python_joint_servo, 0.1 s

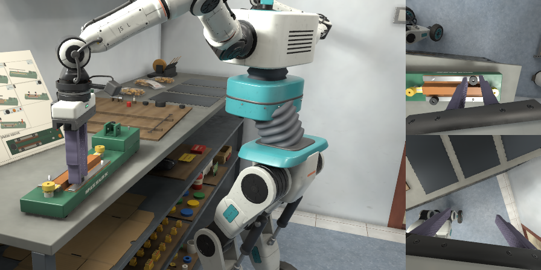R joints 108 80 -85 113 -78 109 -138, 360 -399 198, 0 0 -100, -13 -99 0, 128. L joints 42 126 -91 74 132 -62 153, 45 751 65, -1 0 -100, -59 80 0, 33. Torso joints 325. Base. Camera -666 1231 428, 59 -75 -30, -77 -63 5
right.servo_j([1.880, 1.405, -1.482, 1.974, -1.364, 1.910, -2.408])
right.gripper.move(0.128)
left.servo_j([0.725, 2.200, -1.593, 1.293, 2.307, -1.082, 2.671])
left.gripper.move(0.033)
torso.move(0.325)
base.move(0.000, 0.000, 0.000)

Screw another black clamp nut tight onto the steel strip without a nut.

left.servo_j([0.712, 2.200, -1.591, 1.290, 2.321, -1.080, 2.739])
left.gripper.move(0.000)
